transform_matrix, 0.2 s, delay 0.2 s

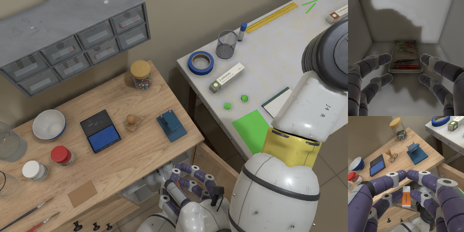R 601 7 907, 82 -15 -56, -43 -79 -43, 0, tips 29 -9 234, 29 13 234, -29 23 235, -29 -21 235. L 861 8 485, 92 -14 -37, -15 -99 0, 71, tips 29 48 234, 29 -49 234, -29 -49 235, -29 49 235. Camera 485 95 1714, 32 -23 -92, -62 -78 -2
right matrix: 0.382 -0.434 0.816 0.601 -0.590 -0.794 -0.146 0.007 0.711 -0.426 -0.559 0.907; gripper: 0.000; thumb: 0.029 -0.009 0.234; index: 0.029 0.013 0.234; middle: -0.029 0.023 0.235; ring: -0.029 -0.021 0.235
left matrix: 0.367 -0.146 0.919 0.861 -0.053 -0.989 -0.137 0.008 0.929 0.002 -0.370 0.485; gripper: 0.071; thumb: 0.029 0.048 0.234; index: 0.029 -0.049 0.234; middle: -0.029 -0.049 0.235; ring: -0.029 0.049 0.235

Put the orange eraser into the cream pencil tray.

right matrix: 0.382 -0.434 0.816 0.601 -0.590 -0.794 -0.146 0.008 0.711 -0.426 -0.559 0.907; thumb: 0.029 -0.007 0.233; index: 0.029 0.011 0.233; middle: -0.029 0.018 0.233; ring: -0.029 -0.016 0.233
left matrix: 0.303 -0.162 0.939 0.853 -0.056 -0.987 -0.152 0.014 0.951 -0.007 -0.308 0.484; gripper: 0.036; thumb: 0.029 0.028 0.234; index: 0.029 -0.030 0.234; middle: -0.029 -0.030 0.235; ring: -0.029 0.029 0.235
